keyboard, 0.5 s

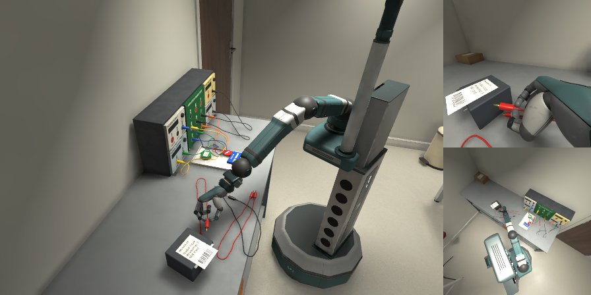R -53 794 646, -8 71 -70, -99 0 11, 1, tips 17 34 107, 18 56 109, 6 45 63. Base. Camera 857, 0 58 81, 100 0 0

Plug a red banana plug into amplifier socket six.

> d14 r64 w51 e3 x1
